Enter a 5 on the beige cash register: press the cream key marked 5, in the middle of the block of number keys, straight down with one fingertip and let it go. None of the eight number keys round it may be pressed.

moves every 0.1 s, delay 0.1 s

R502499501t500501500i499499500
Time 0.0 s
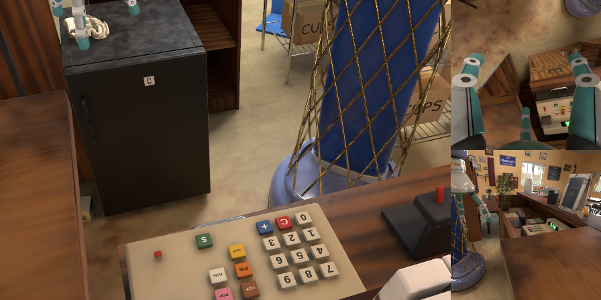C543 R440596442500600500589500453142t500418647i570541647m429541647e469502498

Rt500503500i495497501
Rt500521506i480488506
Rt500530507i480488505
Rt500530506i479488504
Rt500530501i479488501
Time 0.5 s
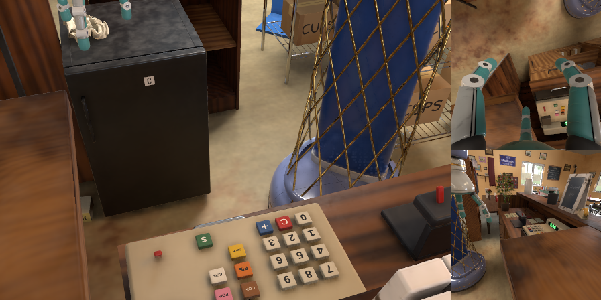C543 R440596442500600500589500453112t500447654i550528652m429541647e469502498

Rt500522499i479489499
Rt500516498i480489498
Rt500511497i482489496
Rt500510496i486492496
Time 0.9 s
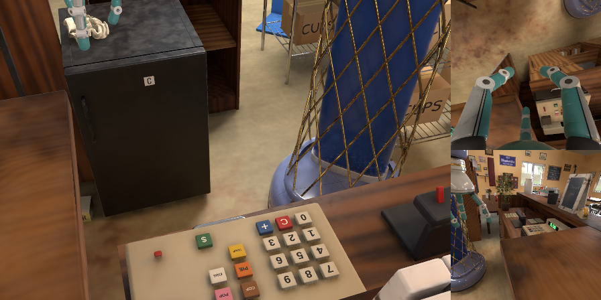C543 R440596442500600500589500453077t500471652i526515651m429541647e469502498

Rt500510495i491495496
hold
Ri498499499
hold
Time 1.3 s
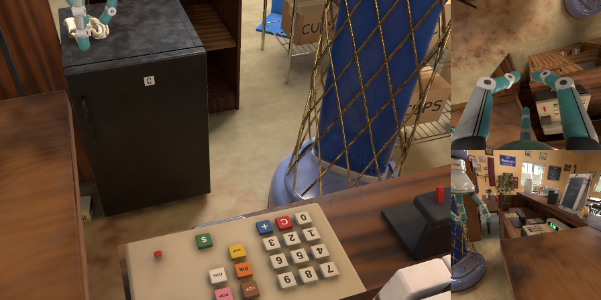C543 R440596442500600500589500453064t500481647i517510647m429541647e469502498

hold
hold
hold
R502498500
R503497500
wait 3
R508499495498504496500
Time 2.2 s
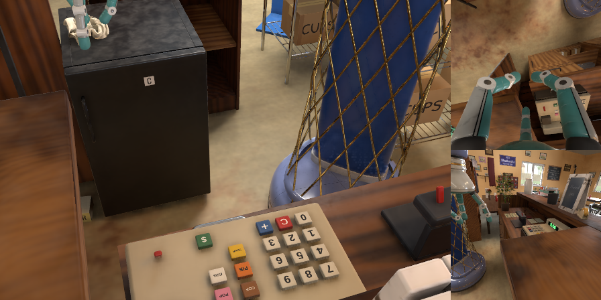C543 R440595442500600500589500454064t500481647i517510647m429541647e469501498

R516499488497509491500
R526500478495515485500
R533500469493520480500
R538501463492524477500
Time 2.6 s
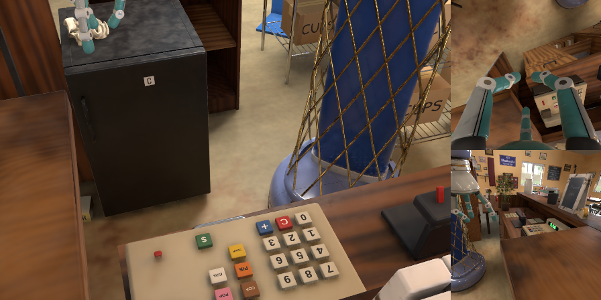C543 R447596435514599494580485442064t500481647i517510647m429541647e465505497

R542503459493527476500
R544503456494528476500e491528491
R546502453495529476500e497526489
R546501452496530478500
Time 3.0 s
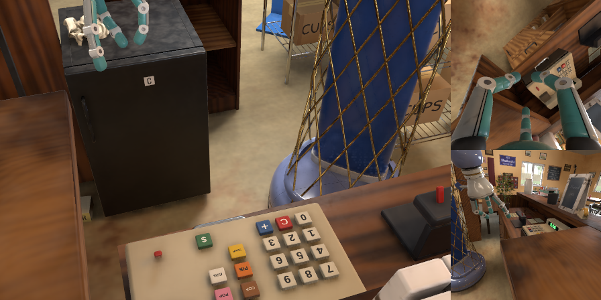C543 R462596420536591479551462422064t500481647i517510647m429541647e462513494

R545502451498531480500
R546501452500530481500
R547501451501530482500
R548502451503530483500
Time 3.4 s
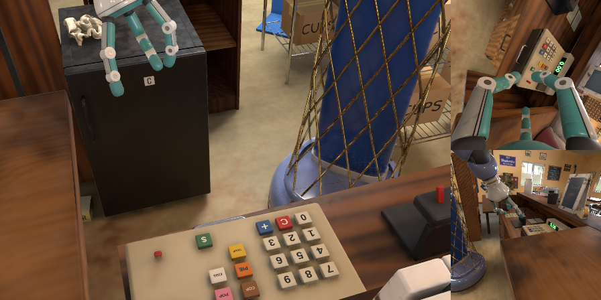C543 R476597403546581464512455412064t500481647i517510647m429541647e466519488

R548502451504531485500
R547503451505531486500
R548503451505531487500e535505476
R549504452506532487500e539503474
